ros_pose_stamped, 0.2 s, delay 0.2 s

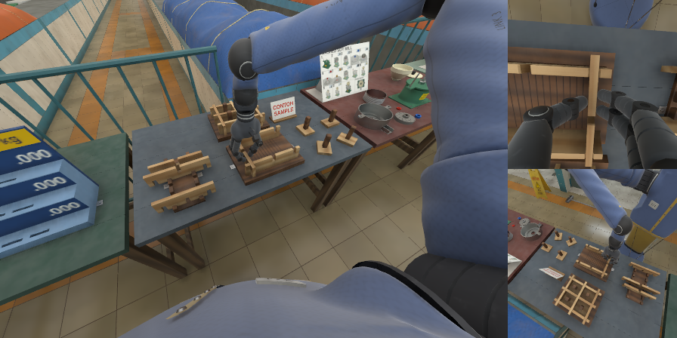R 634 -50 88, 0 3 -100, -30 95 3, 15, tips 0 -20 175, 15 18 177, -15 18 178. Base. Camera 133 -15 597, 63 -9 -77, -14 -99 0
pose: {position: {x: 0.6343, y: -0.0500, z: 0.0876}, orientation: {x: -0.149, y: 0.989, z: 0.014, w: 0.000}}
gripper: {position: 0.0148}
thumb: {thumb_x: 0.0000, thumb_y: -0.0195, thumb_z: 0.1755}
index: {index_x: 0.0152, index_y: 0.0177, index_z: 0.1774}
middle: {middle_x: -0.0152, middle_y: 0.0179, middle_z: 0.1781}
base: {forward: 0.0000, left: 0.0000, turn_left: 0.000}

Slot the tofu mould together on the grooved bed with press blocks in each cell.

pose: {position: {x: 0.6346, y: -0.0475, z: 0.1063}, orientation: {x: -0.158, y: 0.987, z: 0.010, w: -0.002}}
gripper: {position: 0.0199}
thumb: {thumb_x: 0.0000, thumb_y: -0.0214, thumb_z: 0.1765}
index: {index_x: 0.0152, index_y: 0.0204, index_z: 0.1784}
middle: {middle_x: -0.0152, middle_y: 0.0209, middle_z: 0.1781}
